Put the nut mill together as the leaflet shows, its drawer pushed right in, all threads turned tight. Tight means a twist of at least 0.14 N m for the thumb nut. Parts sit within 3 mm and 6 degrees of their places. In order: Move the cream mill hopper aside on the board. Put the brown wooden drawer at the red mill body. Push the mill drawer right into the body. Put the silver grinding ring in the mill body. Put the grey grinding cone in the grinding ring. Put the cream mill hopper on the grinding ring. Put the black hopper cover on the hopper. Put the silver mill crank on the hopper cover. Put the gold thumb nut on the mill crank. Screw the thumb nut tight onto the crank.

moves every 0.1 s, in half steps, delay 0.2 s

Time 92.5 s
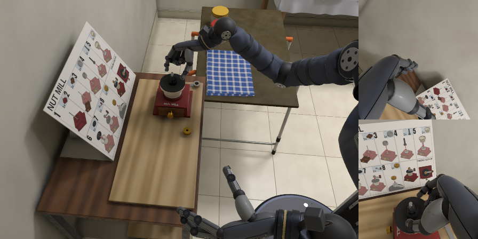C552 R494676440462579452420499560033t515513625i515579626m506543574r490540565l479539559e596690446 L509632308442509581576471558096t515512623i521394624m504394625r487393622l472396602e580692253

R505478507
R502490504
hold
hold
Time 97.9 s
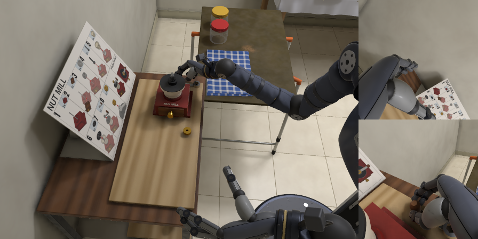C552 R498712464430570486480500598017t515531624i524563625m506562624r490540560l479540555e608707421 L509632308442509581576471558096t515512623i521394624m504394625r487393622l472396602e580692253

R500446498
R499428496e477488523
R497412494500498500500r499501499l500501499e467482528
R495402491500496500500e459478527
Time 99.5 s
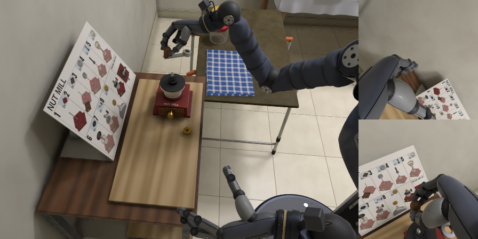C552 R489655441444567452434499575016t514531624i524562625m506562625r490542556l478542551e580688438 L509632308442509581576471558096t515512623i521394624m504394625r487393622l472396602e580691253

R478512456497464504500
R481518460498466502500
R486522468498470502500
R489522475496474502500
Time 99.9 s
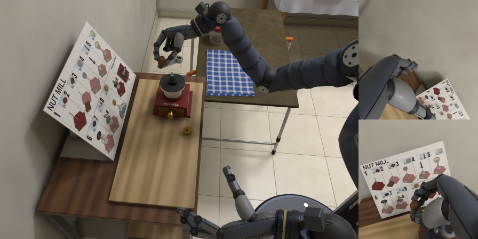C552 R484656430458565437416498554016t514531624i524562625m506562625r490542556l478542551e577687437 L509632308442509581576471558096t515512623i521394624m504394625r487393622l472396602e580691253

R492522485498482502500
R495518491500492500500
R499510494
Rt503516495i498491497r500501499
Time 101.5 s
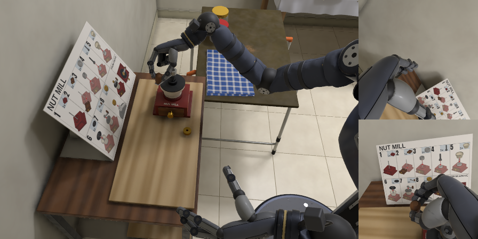C552 R482667423471571436407495536016t515531624i524562625m506562625r490543556l478542551e578688436 L509632308442509581576471558096t515512623i521394624m504394625r487393622l472396602e580691253

R500508498
R500506500
R500504500
hold
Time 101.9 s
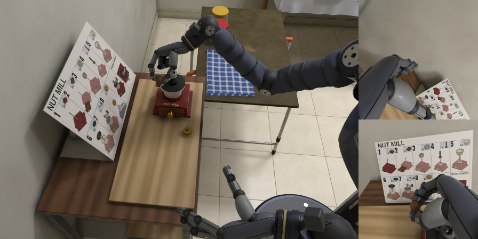C552 R482669423471571436407495536016t515531624i524562625m506562625r490543556l478542551e579689435 L509632308442509581576471558096t515512623i521394624m504394625r487393622l472396602e580691253

hold
hold
R500500498
R498500496
R495502495
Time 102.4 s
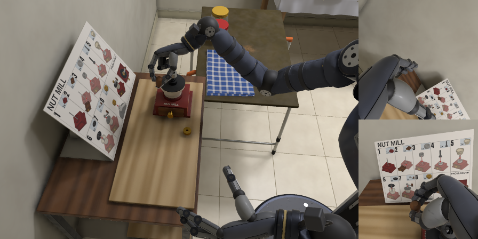C552 R482670423471571436407495536016t515531624i524562625m506562625r490543556l478542551e579689435 L509632308442509581576471558096t515512623i521394624m504394625r487393622l472396602e580691253

R495502495
R497502494
R497500494
R499500496
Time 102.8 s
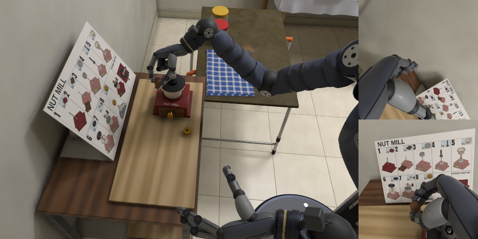C552 R481671423471571436407495536016t515531624i524562625m506562625r490543556l478542551e579689435 L509632308442509581576471558096t515512623i521394624m504394625r487393622l472396602e580692253

R502500500
R502500502
R502502504
R502502504
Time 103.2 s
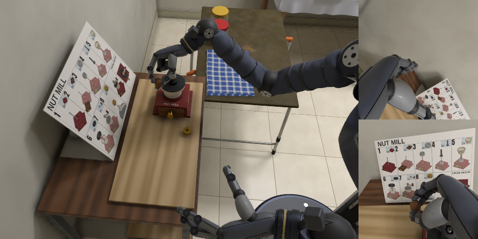C552 R481671423471571436407495536016t515531624i524562625m506562625r490543556l478542551e579690435 L509632308442509581576471558096t515512623i521394624m504394625r487393622l472396602e580691253

R502500504
hold
hold
R502500500
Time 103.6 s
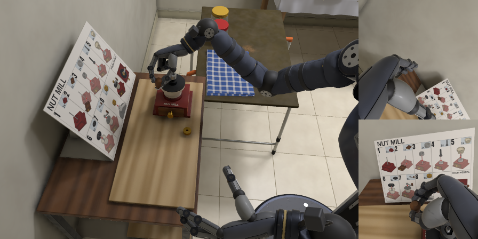C552 R481671423471571436407495536016t515531624i524562625m506562625r490543556l478542551e579690435 L509632308442509581576471558096t515512623i521394624m504394625r487393622l472396602e580691253

hold
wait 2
R500502500504500499500
R500504498508500497500
R499506496509498493500
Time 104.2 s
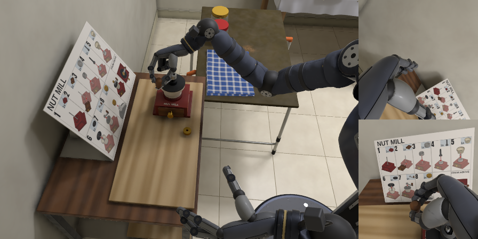C552 R481671423471571436407495536016t515531624i524562625m506562625r490543556l478542551e580690435 L509632308442509581576471558096t515512623i521394624m504394625r487393622l472396602e580691253

R498506496511498493500
R498506498513498492500
R500506498511500494500
R500508498508500497500t501516495
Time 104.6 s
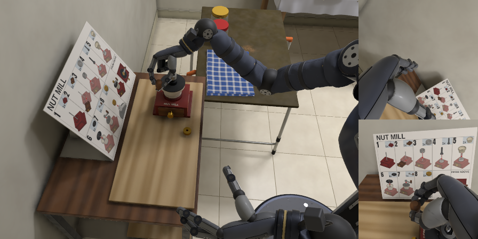C552 R481673423475576441406496535016t515531624i524562625m506562625r490543556l478542551e578688436 L509632308442509581576471558096t515512623i521394624m504394625r487393622l472396602e580691253

R500508500504500498500
R500508502502500498500
R500508502
R502506502
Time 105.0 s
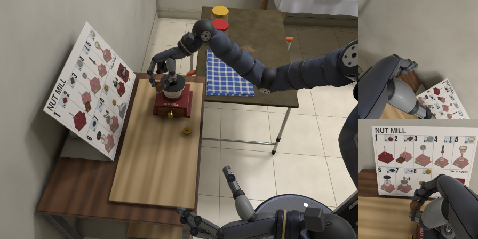C552 R481675422478581445406497534016t515531624i524562625m506562625r490543556l478542551e578687437 L509632308442509581576471558096t515512623i521394624m504394625r487393622l472396602e580692253

hold
hold
hold
R504500499500494500500t500508498i499495499m500497499
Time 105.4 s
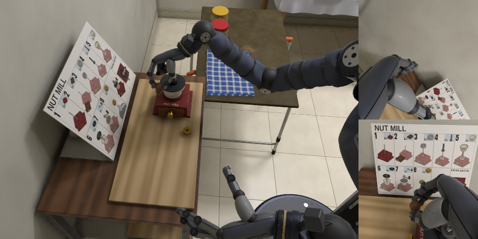C552 R481676422478581446406498534016t515531624i524563625m506562625r490543556l478542551e578687437 L509632308442509581576471558096t515512623i521394624m504394625r487393622l472396602e580691253

R508500497500486500500t499500500i500499500m500499500
R512500496500480500500t500498500i500501500m500501500
R514500496500476500500t500497500i500502500m500503500
R515498494500470500500
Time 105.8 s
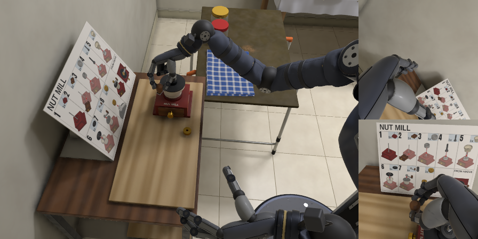C552 R482676422482581444404498527019t515530624i525564626m506563626r490543556l478542551e578687437 L509632308442509581576471558096t515512623i521394624m504394625r487393622l472396602e580692253

R517498492500466500500t500499500m500502500
R517498492500464500500i500500499
R519500493500462500500t500501500
R522500495500462500500
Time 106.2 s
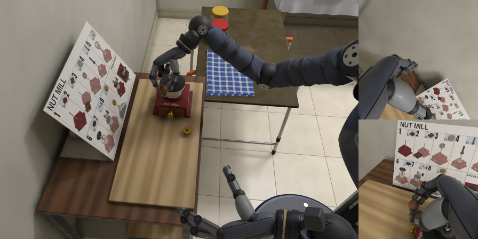C552 R486676420495581442400498505023t515528624i525566626m506565625r490543556l478542551e577685440 L509632308442509581576471558096t515512623i521394624m504394625r487393622l472396602e580692253

R522498497500464500500
R522498499500464500500
R522500499502462500500i499499500
R524500499504462501500
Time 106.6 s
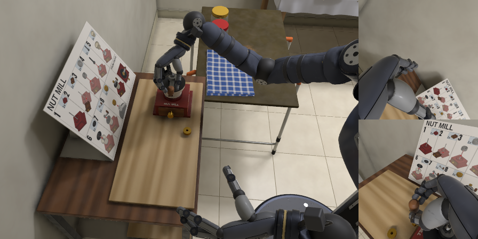C552 R491676419512581443403497476022t515528624i525566625m506565625r490543556l478542551e575681442 L509632308442509581576471558096t515512623i521394624m504394625r487393622l472396602e580692253

R525500503504464503500
R525500505506464503500e494474519
R527500507506464503500e500464534
R526498511506464503500e503460536
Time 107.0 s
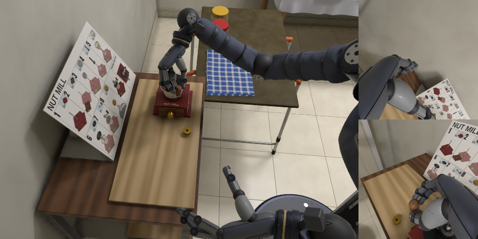C552 R497677420526583451414497450022t515528624i524566625m506565625r490543556l478542551e572677443 L509632308442509581576471558096t515512623i521394624m504394625r487393622l472396602e580692253

R526500513507464505500i501500500e502462532
R524500515507464505500e502462528
R522500517505464505500e499460524
R520500518505464505500e497460521
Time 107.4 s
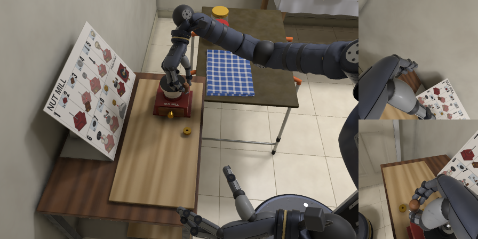C552 R503677423535587465431498428022t515528624i524566625m506565625r490543556l478542551e572669450 L509632308442509581576471558096t515512623i521394624m504394625r487393622l472396602e580692253

R519500520503464506500e494460517
R517500522503464506500e491462511
R513500523503464506500e487462506
R511500521502464504500i499499500e482462502
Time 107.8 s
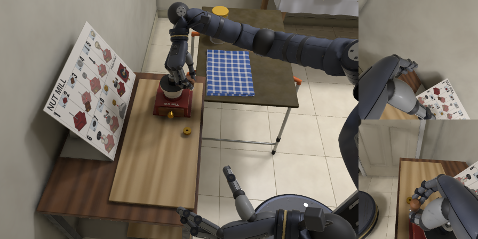C552 R508677427539589478454498411022t515528624i525566625m506565625r490543556l478542551e572660455 L509632308442509581576471558096t515512623i521394624m504394625r487393622l472396602e580692253

R509500521500464502500e477462497
R507500521500462500500e473458491
R505500520500464500500e475446495
R502500516500470500500e479442497
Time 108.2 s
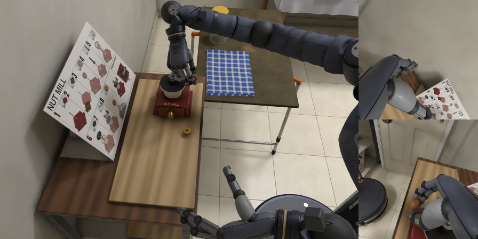C552 R510677433541591490480498402022t515528624i524566625m506565625r490543556l478542551e568652455 L509632308442509581576471558096t515512623i521394624m504394625r487393622l472396602e580691253

R502498514500476500500e483448494
R502500512502482500500e483462492
R501500510502486500500e489468493
R501500504500496500500e498478500
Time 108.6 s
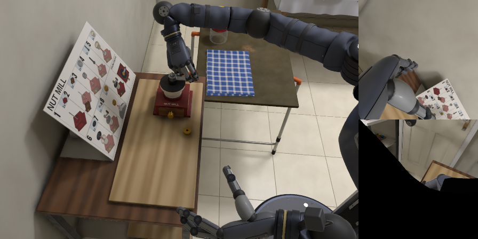C552 R510677436542591499502498400022t515528624i524566625m506565625r490543556l478542551e563640454 L509632308442509581576471558096t515512623i521394624m504394625r487393622l472396602e580691253

R500500498500506500500e509492507
R501500492500514500500e512506513
R499500490500518500500e516506514
R499500490500516500500t500499500i500501500m500501500r500499502l500499501
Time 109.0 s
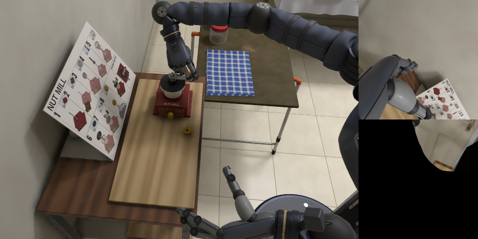C552 R510677437542591499503498400022t515528624i524566625m506565625r490543556l478542551e563636454 L509632308442509581576471558096t515512623i521394624m504394625r487393622l472396602e580692253

R501500494500510500500l500500503
hold
R500500498500502500500r500499506l500500503
Rl501497504
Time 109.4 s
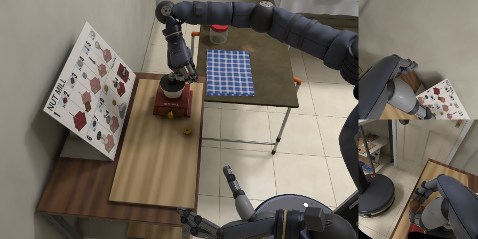C552 R510677435542591495493498400023t515528624i524566625m506566625r490542557l478541553e566636457 L509632308442509581576471558096t515512623i521394624m504394625r487393622l472396602e581691253

Rr500499503
Rr500500502l501499503
Rt500494500i500505500m501506500r500500502l500500502
Ri500506500
Rr500500502l500500501
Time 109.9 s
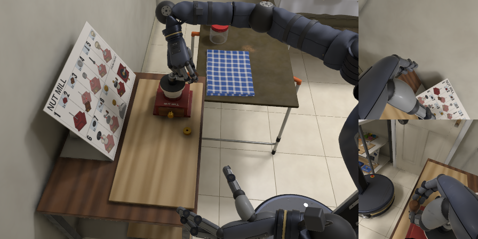C552 R510677435542591495492498400024t515528624i524566625m506566625r490541563l479539558e566636457 L509632308442509581576471558096t515512623i521394624m504394625r487393622l472396602e581691253

Rm500502500
R500498500
R498490500
R494480501
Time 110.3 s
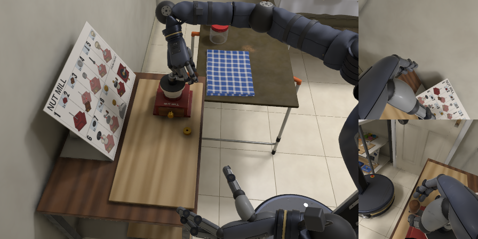C552 R510677435542590495492498400035t515522624i524572625m507572625r490541565l478539559e566636457 L509632308442509581576471558096t515512623i521394624m504394625r487393622l472396602e581691253

R490464501
R488450500
R486446500
R488450502e482470484 Le498500500
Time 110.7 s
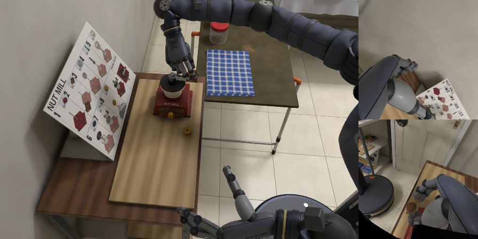C552 R509671435542591495492498400036t515522624i524572625m506573625r490541566l478539559e564635456 L509632308442509581576471558096t515512623i521394624m504394625r487393622l472396602e581691253

R490464501e488470485
R494478501e491478491
R498490500e498488496
hold
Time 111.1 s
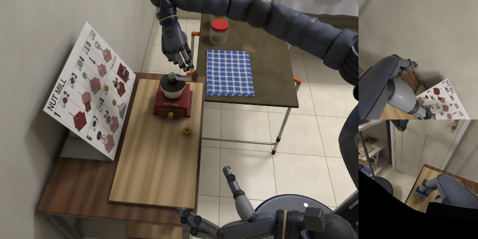C552 R506662435542591495492498400036t515522624i524572625m506573625r490541566l478539559e561629453 L509632308442509581576471558096t515512623i521394624m504394625r487393622l472396602e580692253

hold
Rt500498500i500501500m500501500
R500502498500504502500t500496500i500503500m500503500
R501504494501508504500i500503500
R503506490501516508500
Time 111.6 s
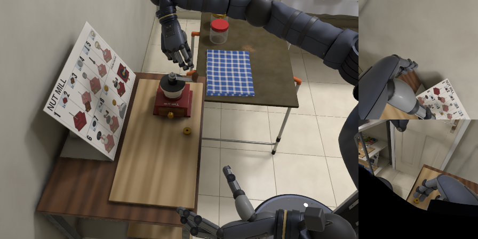C552 R506661435542591495492498400036t515522624i524573625m506573625r490541566l478539559e560627452 L509632308442509581576471558096t515512623i521394624m504394625r487393622l472396602e580691253

R502508484502522512500
R501508476504528514500
R500512468504532514500
R501516460504532516500
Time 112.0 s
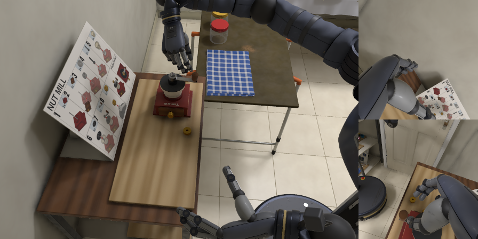C552 R506663433536593492481499402042t515518624i524575625m507575625r490541566l478539559e567629458 L509632308442509581576471558096t515512623i521394624m504394625r487393622l472396602e580692253

R500522456506532515500
R500530454506534513500
R500538452506534513500
R500548452508532515500
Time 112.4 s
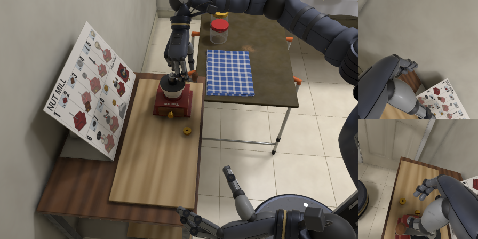C552 R505666424524597489459500409042t515518624i524575625m507575625r490541566l478539559e578631466 L509632308442509581576471558096t515512623i521394624m504394625r487393622l472396602e580692253

R502556451510532513500
R500564454510532513500
R500574456510532513500e506504503
R501580462511532511500
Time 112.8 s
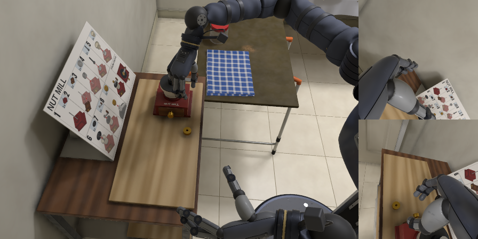C552 R505677414512599491437500422042t515518624i524575625m507576625r490541566l478539559e585632470 L509632308442509581576471558096t515512623i521394624m504394625r487393622l472396602e580692253

R500582468511532511500
R501580474509524507500
R500572484505514505500
R499552492
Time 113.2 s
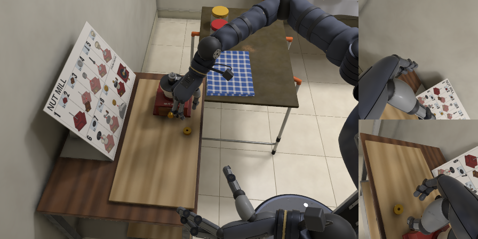C552 R504694406502600498420500440042t515518624i524575625m506576625r490541566l478539559e585634470 L509632308442509581576471558096t515512623i521394624m504394625r487393622l472396602e580692253

R500532498
R500516502
hold
hold
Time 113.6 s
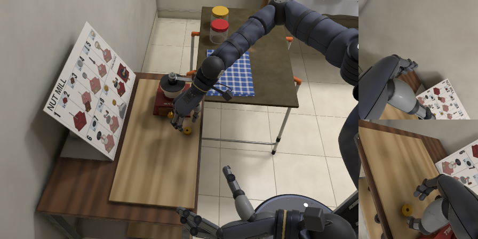C552 R504706403500600500417499445042t515518624i524575625m507576625r490541566l478539559e583638468 L509632308442509581576471558096t515512623i521394624m504394625r487393622l472396602e580692253

hold
R502508498
R501516496
R500528498
R500534500t500504500i500496500m500496500
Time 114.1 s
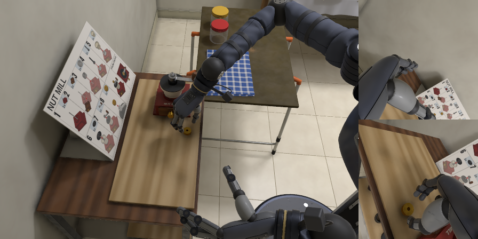C552 R504707403500600500417499445042t515518624i524575625m507576625r490541566l478539559e583639468 L509632308442509581576471558096t515512623i521394624m504394625r487393622l472396602e580692253

R500530500t500512500i500488500m500488500
R500520500t500512500m500488500
R500510500t500510500m500494500
R500504500t500499500
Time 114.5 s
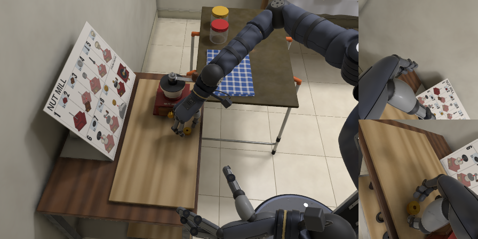C552 R504713403500600500417500445033t515522624i524571625m507571626r490541566l478539559e581641467 L509632308442509581576471558096t515512623i521394624m504394625r487393622l472396602e580692253

Rt501503499m500497499
Rt501508498i499497499m500495498r500500498l501500498
Rt501512497i499496499m500494498r500500497
Rl501500497
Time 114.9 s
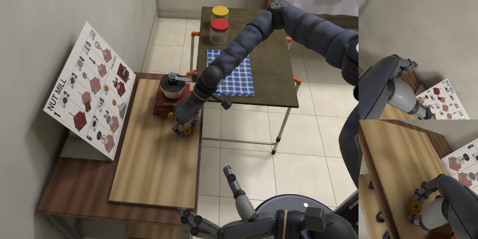C552 R504715403499600500417499445025t515526625i524565625m507566626r490541566l478539559e581641467 L509632308442509581576471558096t515512623i521394624m504394625r487393622l472396602e580692253

Rt501512497i499495499m499493498r500500497
Rr500500497l501500498
R500498500l500500498
R500488500r500500497l500500498
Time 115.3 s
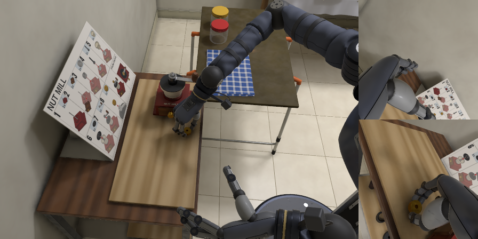C552 R504715403499600500417499445023t515527624i524564625m506565626r490541562l479539556e581641467 L509632308442509581576471558096t515512623i521394624m504394625r487393622l472396602e580692253

R500472500
R499448504t500511497r500501497l500501498e505474505
R497426510500496500500e511472509
R494414515500486500500e511472509
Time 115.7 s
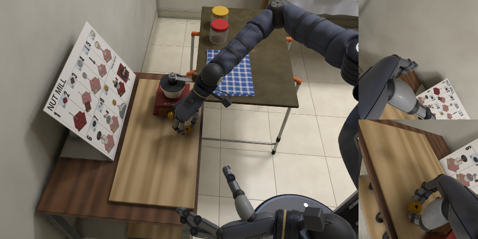C552 R504711403500600499417499445022t515527624i524564625m506565626r491540559l479539554e582640468 L509632308442509581576471558096t515512623i521394624m504394625r487393622l472396602e580692253

R493416521502474498500r499501499l500501499
R489424526502468500500
R489434528500464500500
R490442530500464498500r500501499l500501499
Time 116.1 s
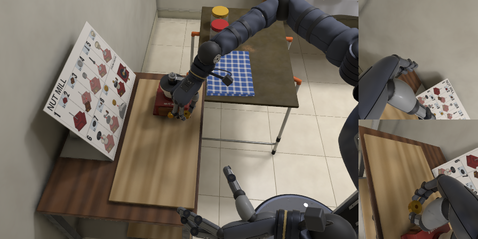C552 R503693407500600500425500434022t515527624i524564625m506565626r490542557l479541552e584634470 L509632308442509581576471558096t515512623i521394624m504394625r487393622l472396602e580692253

R488444530500464500500
R488450532498462500500
R488456534500462500500
R487462536502464500500
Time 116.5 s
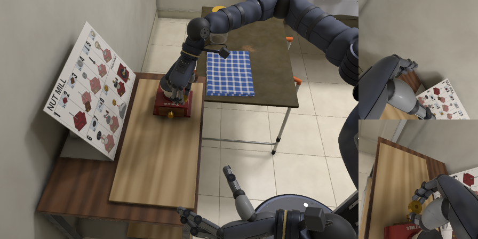C552 R501680414500600500446500416022t515527624i524564625m506565626r490543556l478542551e583632469 L509632308442509581576471558096t515512623i521394624m504394625r487393622l472396602e580692253

R486466534502464500500
R486470534500464500500
R486474534500464500500
R488480534500462500500
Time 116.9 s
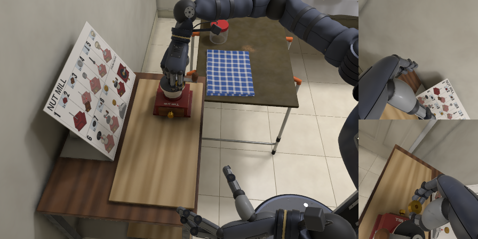C552 R498672422499600500471500404022t515527624i524564625m506565626r490543556l478542551e578631466 L509632308442509581576471558096t515512623i521394624m504394625r487393622l472396602e580692253

R488486534502462498500
R488490532502464500500e459488467
R489494528502464500500e461488465
R491498525502464500500e459490461
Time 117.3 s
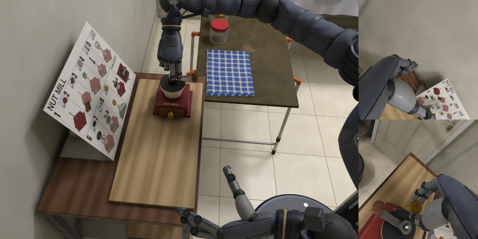C552 R495668429500600500500500400022t515527624i524564625m506565626r490543556l478542551e569630460 L509632308441509581576471558096t515512623i521394624m504394625r487393622l472396602e580692253

R493502523500464500500e460494459
R492504519500468500500e460494459
R494508517502474500500e469494464
R495510511502484500500
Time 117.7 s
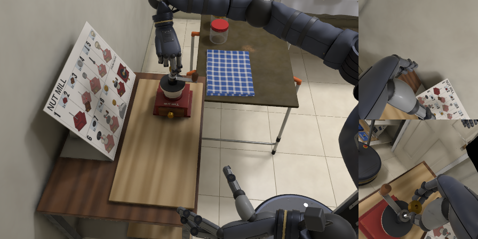C552 R493668435500600499527499404022t515527624i524564625m506565626r490543556l478542551e561628452 L509632308442509581576471558096t515512623i521394624m504394625r487393622l472396602e581691253

R499512508502492500500
R501508504502496500500
R500504502
Rt499511497
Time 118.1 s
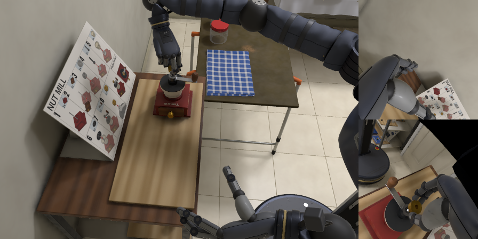C552 R492670437500600500537500407022t515527624i524564625m506565626r490543556l478542551e556628446 L509632308442509581576471558096t515512623i521394624m504394625r487393622l472396602e580691253

hold
hold
R498500498
R498504498
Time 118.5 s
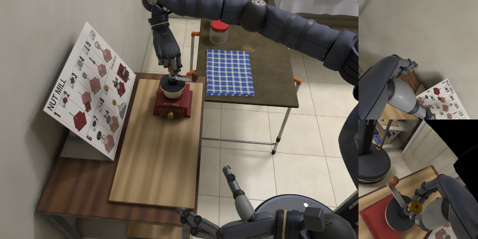C552 R492670437500600500537500407022t513527624i524564625m506565626r490543556l478542551e555628446 L509632308442509581576471558096t515512623i521394624m504394625r487393622l472396602e580691253

R498506498
R500506500t502511498
R500506500
R500508500
